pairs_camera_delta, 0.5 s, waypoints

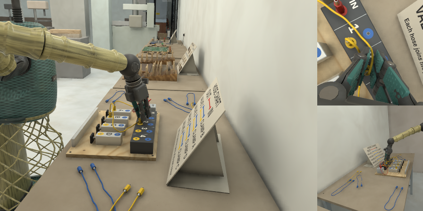R -63 39 1094, 21 83 52, 68 25 -69, 12. Base. Camera 501, 3 -94 -33

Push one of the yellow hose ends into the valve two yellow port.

position x=-2 y=+9 z=+1 rotation rx=+3.4 ry=+0.9 rz=-2.7 grip=-5 | base forward=+0 left=+0 turn_left=+0.0
